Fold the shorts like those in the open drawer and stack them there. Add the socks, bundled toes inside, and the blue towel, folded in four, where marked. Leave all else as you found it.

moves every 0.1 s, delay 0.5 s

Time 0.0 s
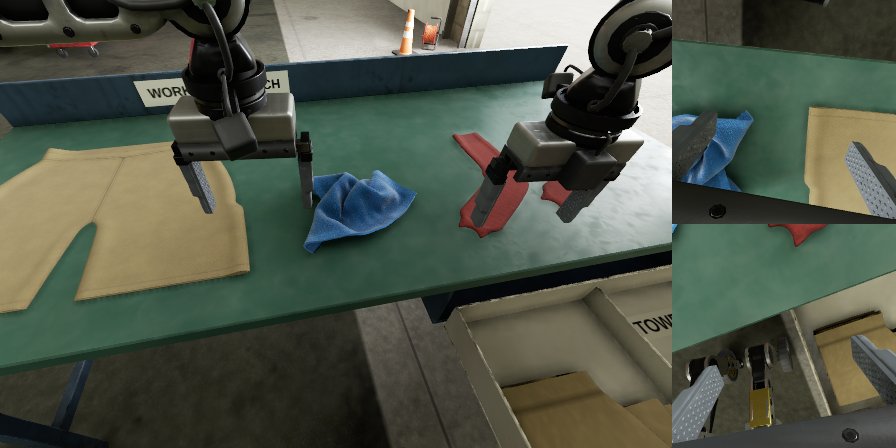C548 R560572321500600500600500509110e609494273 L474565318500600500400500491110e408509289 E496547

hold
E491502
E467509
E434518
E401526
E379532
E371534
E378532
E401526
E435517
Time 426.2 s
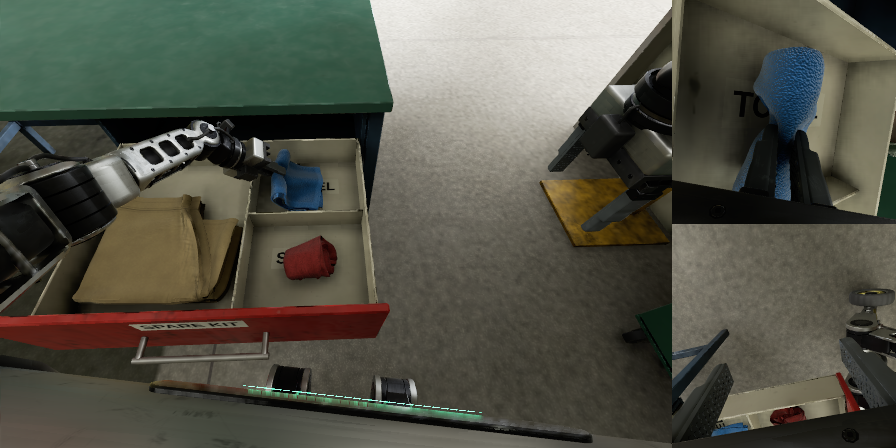C558 R580582315501600500506500400092e625524259 L462642378558576531580441495012e421568297 E506557

R491504509501517501503
R490505510501518501500
R491505510502518501504
R491506510502518501500e494498511
R490506510501518501500
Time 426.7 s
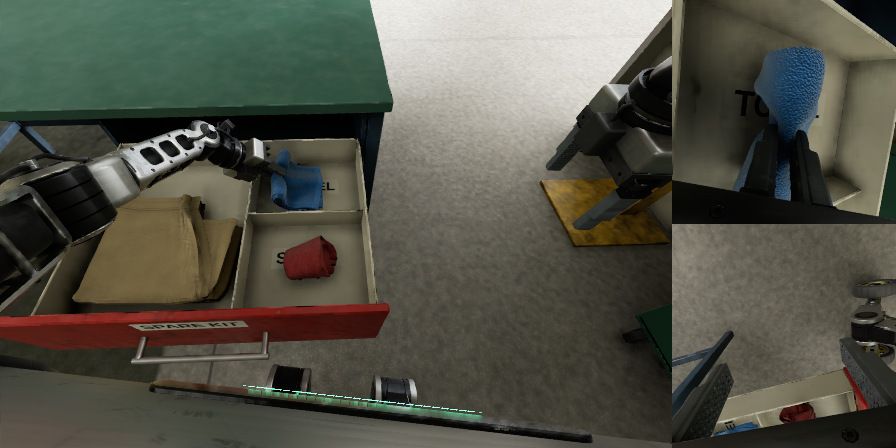C558 R578582317500600501496501400092e625524260 L462642378557576531581441495012e421568297 E506557

R490505511501518501500
R490506511502518501500
R490507510502518501500
R490507510502517501503
R491506510502517501500
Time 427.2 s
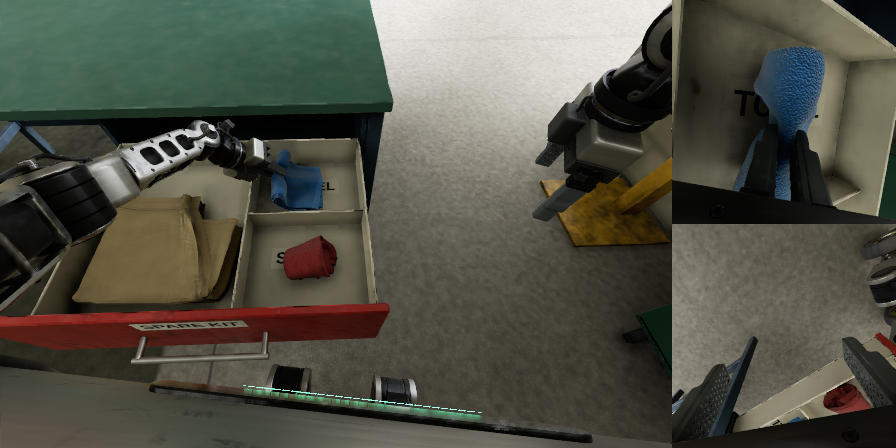C558 R572585322498600503459502409096e621524267 L462642378557576531581441495012e421568297 E506557

R491506510501518501500
R490507511501518501500 L500500500
R490508511502518501500
R490508510502518502500
R490508510501518502503
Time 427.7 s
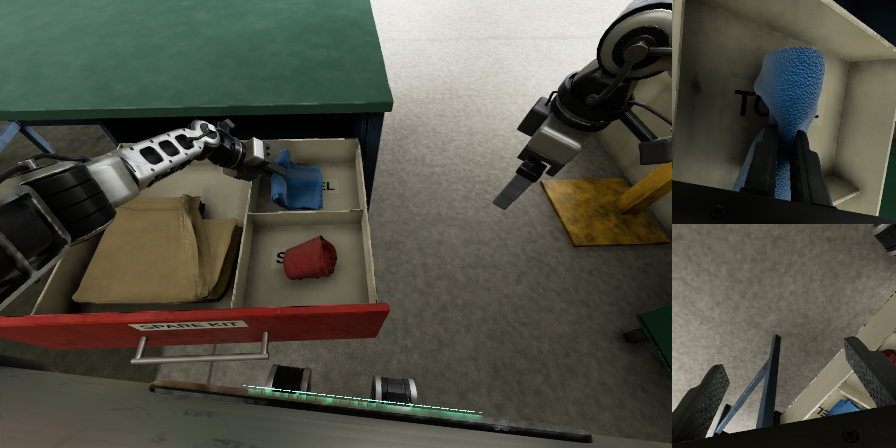C558 R567589328498600507433504425099e618525272 L462642378557576531581441495012e421568297 E506557

R490508511501518502500
R489509511502517503500e492502510
R490510511502517503500
R490509511502518503500
R489510511502518503500
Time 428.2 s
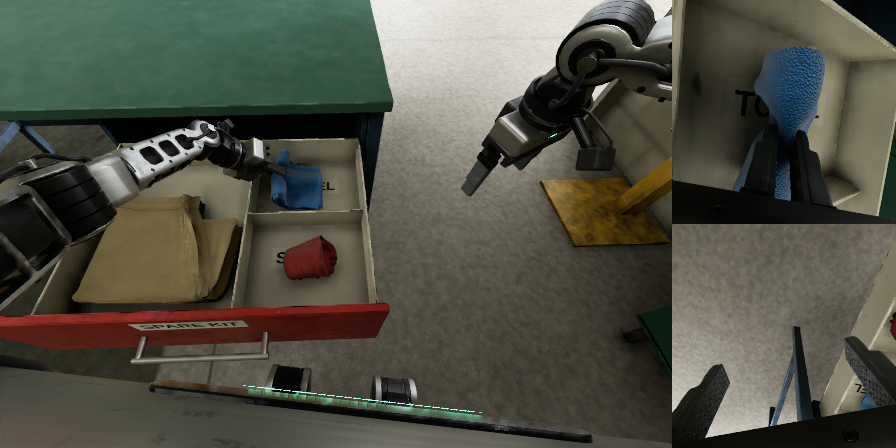C558 R562593333498600510412503453100e614527278 L462642378557576531581441495012e421568297 E506557

R490510511501518502503
R490510511501517502500
R489510511502517503503
R489511511502518503500
R489511511502518502500
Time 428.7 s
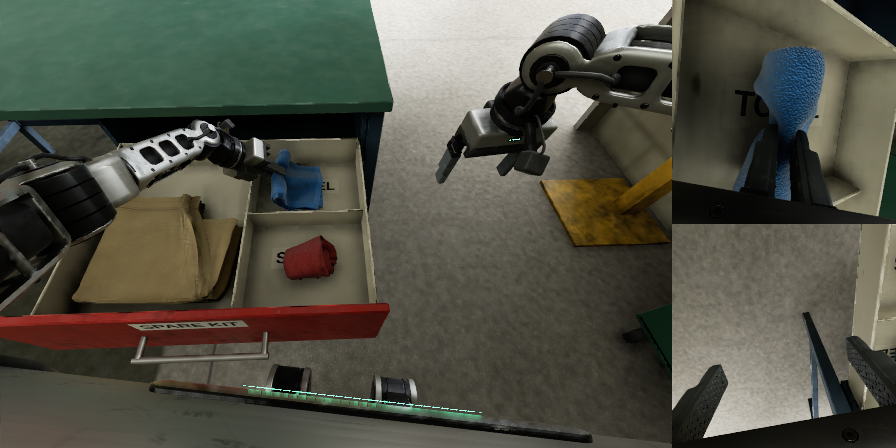C558 R556598339497599513401499486102e609529283 L462642378557576531581441495012e421568297 E506557

R489511512502518502500
R489511511501518503500
R489511511501517503500
R489511511502517503500
R488511511502517504500
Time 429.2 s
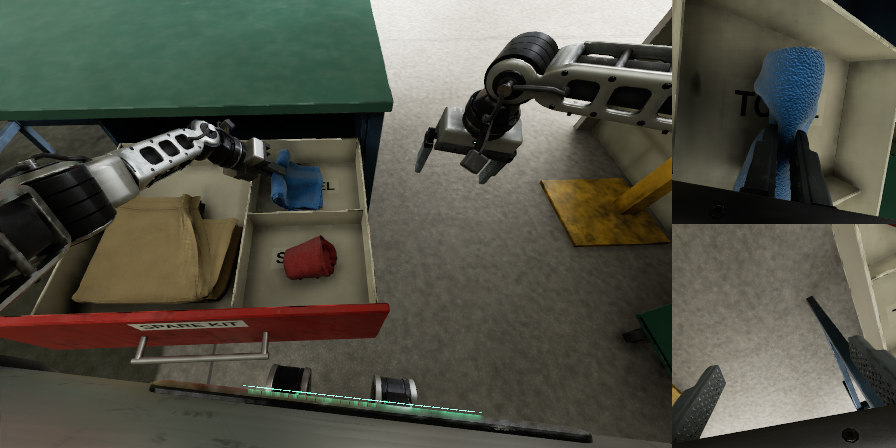C558 R549604346498599517403494523107e602534289 L462642378557576531581441495012e421568297 E506557

R488511511502517504500e487507507
R488511511502518504500e487505507
R488511511502518505500
R488512511501517505500
R487512511501517504503
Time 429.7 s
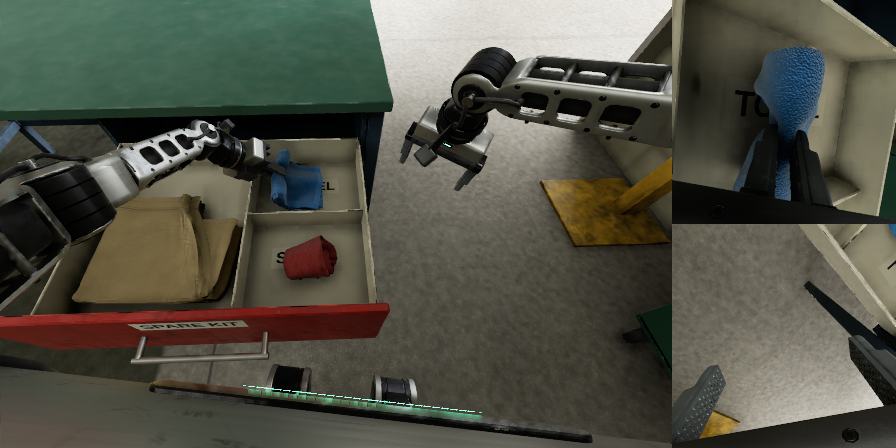C558 R543610352498598520415488551107e596538293 L462642378557576531581441495012e421568297 E506557

R486512511502517504500
R487513511502517504500
R488512511502517505500
R487512511502517505500
R486513511502517504500
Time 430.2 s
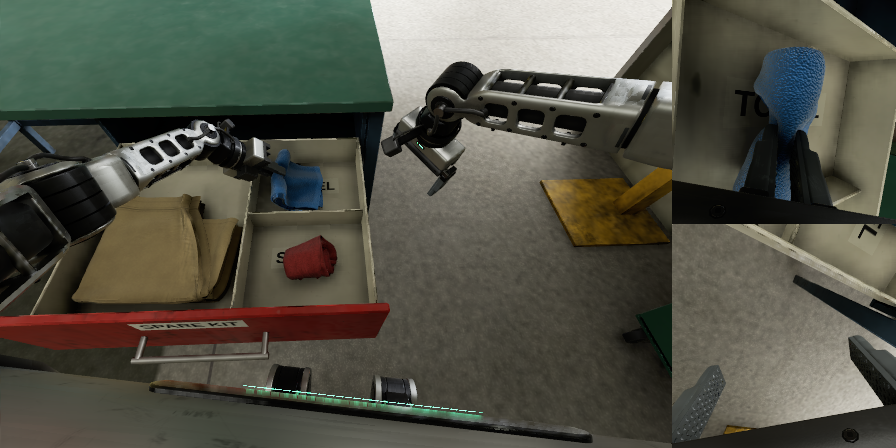C558 R536616358497597523438480576107e589542297 L462642378557576531581441495012e421568297 E506557

R486513511501517504500
R488511510501515504500
R490510508501513503500
R493507506501510502500
R495505504501506502500
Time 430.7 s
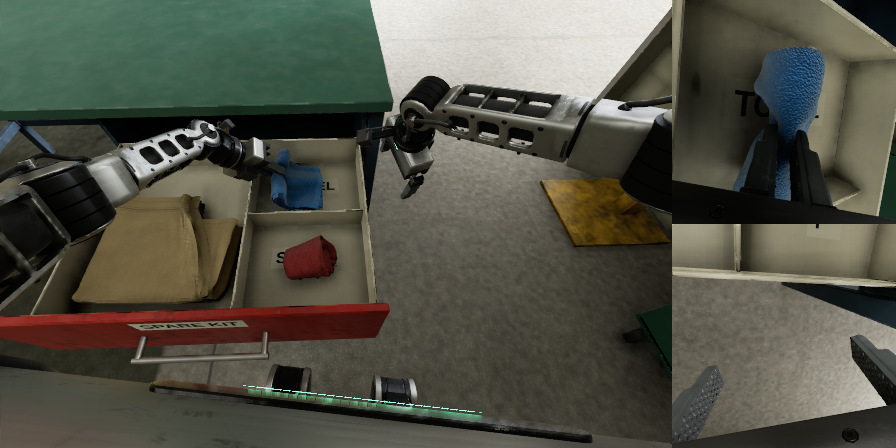C558 R529623364497596527469474591110e579548299 L462642378557576531581441495012e421568297 E506557

R498503502501503501500
hold
hold
hold
L498499500501498500500
